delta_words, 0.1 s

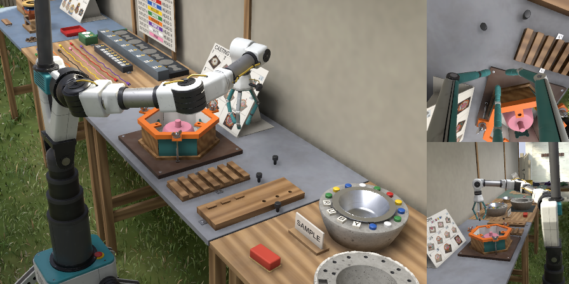R 97 993 2017, -1 100 0, -95 -1 -30, 42, tips 0 -27 200, 24 14 200, -24 13 199. Base. Camera 1138, 0 47 88, 100 1 0

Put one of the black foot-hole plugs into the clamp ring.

R right 63 down 17 near 27 ccw 9 tipright 1t500500500i500500500m500500500 B500500500
